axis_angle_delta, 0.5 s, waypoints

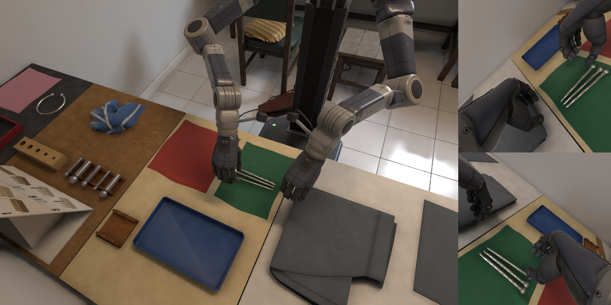R 670 -47 68, -4 15 -99, 99 16 -1, 30, tips 15 25 124, 21 69 125, 4 70 125, -12 70 122, -28 72 109. L 650 121 74, -1 -8 -100, -97 25 -1, 30, tips 15 -25 125, 21 -69 125, 4 -69 125, -12 -70 122, -28 -72 109. Base. Camera 1055 191 800, -49 -33 -81, -44 89 -9

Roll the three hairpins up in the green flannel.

right position: 5.7 -2.3 -0.7; rotation: -0.36 -0.53 0.77 5.6; gripper: 2.9; thumb: 0.0 0.0 0.0; index: 0.0 -0.1 0.0; middle: 0.0 0.0 -0.1; ring: 0.0 0.0 0.0; little: 0.0 0.0 0.0
left position: 8.2 -6.9 -1.3; rotation: -0.37 -0.18 -0.91 3.8; gripper: 3.0; thumb: 0.0 0.0 0.0; index: 0.0 0.0 0.0; middle: 0.0 0.1 0.0; ring: 0.0 0.0 0.0; little: 0.0 0.0 0.0
base: 0.0 0.0 0.0
